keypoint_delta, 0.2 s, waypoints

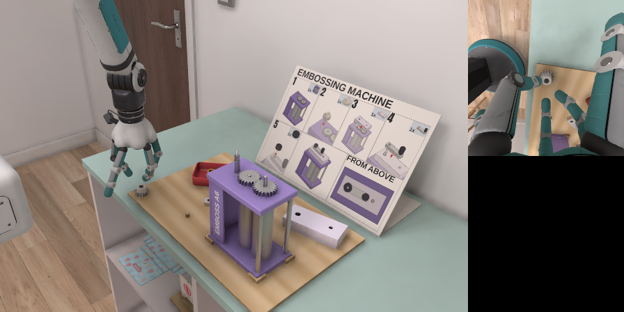R -233 577 876, 0 100 0, 100 0 -9, 33, tips 0 -25 147, 113 -37 129, 15 20 147, -15 20 147, -113 -37 129. Base. Camera 653, 0 52 86, 100 -1 0

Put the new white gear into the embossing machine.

R499502500497501500507501501i499501500m501501499r500501499l501501501 B501500500
